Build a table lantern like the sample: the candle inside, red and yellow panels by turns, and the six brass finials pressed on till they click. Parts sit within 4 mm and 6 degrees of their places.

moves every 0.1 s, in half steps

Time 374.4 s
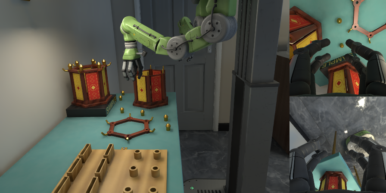C518 R567568662500600500585500448051t518467647i518533647m482532646r482468646e572525587 L477568529500600500444500417032t518524647i518476647m482476647r482524647e535528482

L473560384500494500500
L471560384498494500500
L471560384
L472562386498496502500
L472562386498494502500
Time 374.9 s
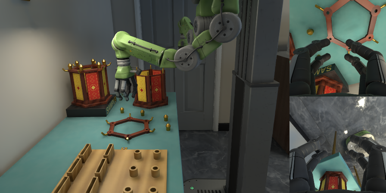C518 R567568662500600500585500448051t518467647i518533647m482532646r482468646e572525588 L470584499500600500447500415032t518524647i518476647m482476647r482524647e539537469

L472562386
L472556386500496500500
L472548390500494500500
L478548415
L486550449498498502500
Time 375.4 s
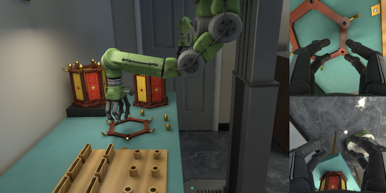C518 R567568662500600500585500448051t518467647i518533647m482532646r482468646e572525588 L463599472501600501451501413032t518524647i518476647m482476647r482524647e538541462

L494536476
L499516492
hold
hold
hold
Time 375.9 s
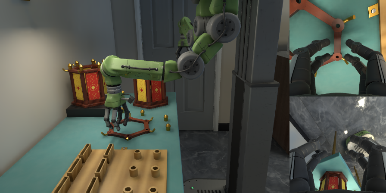C518 R567568662500600500585500448051t518467647i518533647m482532646r482468646e572525588 L462604470500600500451500413032t518524647i518476647m482476647r482524647e538542461

hold
L500510498
L500522500
L502538500
L500546500
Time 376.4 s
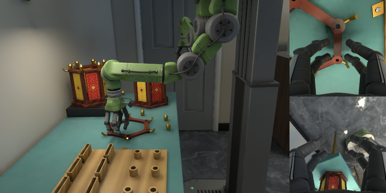C518 R567568662500600500585500448051t518467647i518533647m482532646r482468646e572525588 L462610470500600500451500413032t518524647i518476647m482476647r482524647e538543461

L502542498
L500528498
L502514498
hold
hold
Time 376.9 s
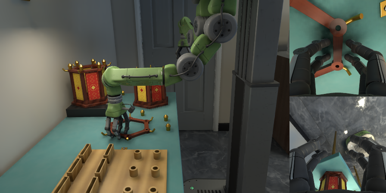C518 R567568662500600500585500448051t518467647i518533647m482532646r482468646e572525588 L461614470500600500451500413031t518524647i518477647m482476646r482524647e537543461

Lt500497500i500503500m500503500r500497500
Lt500495500i500505500m500505500r500495500
Lt500495500
Lt500495500i500505500m500505500r500495500
Lt500495500i500505500m500505500r500495500
Lt500495500i500505500m500505500r500495500
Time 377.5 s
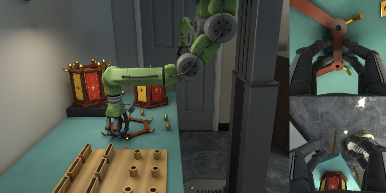C518 R567568662500600500585500448051t518467647i518533647m482532646r482468646e572525588 L461614470500600500451500413019t518517647i518482646m482482646r482518646e537543461

Lt500500499i500505500m500505500r500495500
Lt500494497i500508497m500508497r500492497
Lt500482492i500525488m500525488r500475488
Lt500471484i500539475m500539475r500461475
Lt500468482i500543471m500542471r500457471
L502490498
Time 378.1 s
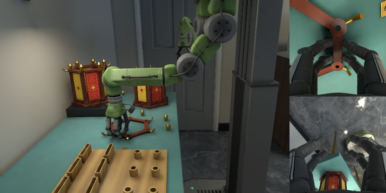C518 R567568662500600500585500448051t518467647i518533647m482532646r482468646e572525588 L461615470500600500451500413013t518514645i518485646m482485645r482515645e537544461

L502478498i500542472
L500464498
L502458498r500459473
L502462498
L502470498
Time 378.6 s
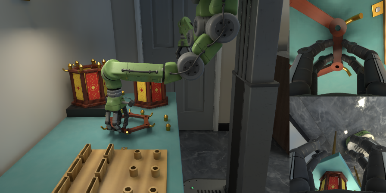C518 R567568662500600500585500448051t518467647i518533647m482532646r482468646e572525588 L461607470500600499451499413013t518514645i518485646m482485645r482514645e538543461

L500482498
hold
hold
hold
L502488500
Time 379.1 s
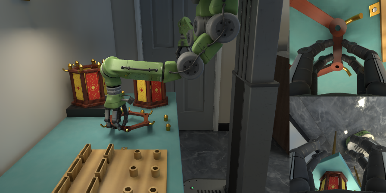C518 R567568662500600500585500448051t518467647i518533647m482532646r482468646e572525588 L461605470500600499451499413013t518514645i518485646m482485645r482514645e538542461

L504474504
L507454518502500500500
L510442531
L514434551
L519432567500502498500
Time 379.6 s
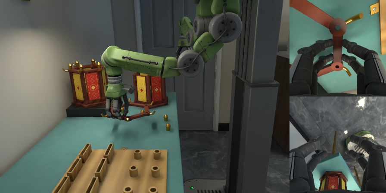C518 R567568662500600500585500448051t518467647i518533647m482532646r482468646e572525588 L463593476499600500452500413013t518514645i518485646m482485645r482514645e539540463

L521432573500504498500
L521430571502504498500
L519426567502504498500
L517422561502504500500
L516418559502504500500
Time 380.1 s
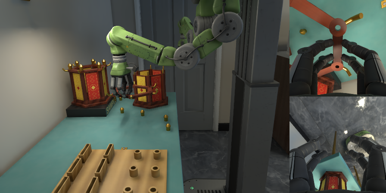C518 R567568662500600500585500448051t518467647i518533647m482532646r482468646e572525588 L468575494500600500449499414013t518514645i518485646m482485645r482514645e537534468

L516420559502504498500
L517424565502506498500
L519430571502506498500
L524446578502506498500
L528460584
